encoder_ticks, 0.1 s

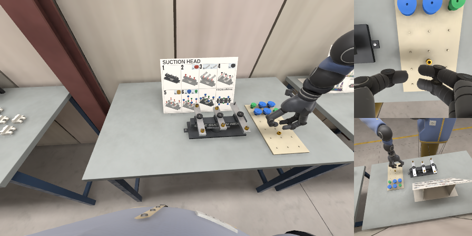R joints 131 63 -132 127 -76 12 -127, 579 -410 85, -1 0 -100, 11 -99 0, 17, tips 0 -21 158, 15 19 160, -15 19 160. Torso joints 615. Base. Camera 132 5 578, 65 11 -75, 16 -99 -1
3542,2760,546,3493,1182,2181,601,17,0,-21,158,15,19,160,-15,19,160,615,0,0,2048

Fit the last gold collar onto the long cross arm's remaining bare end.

3522,2778,517,3457,1192,2147,406,17,0,-20,158,15,19,160,-15,19,160,614,0,0,2048
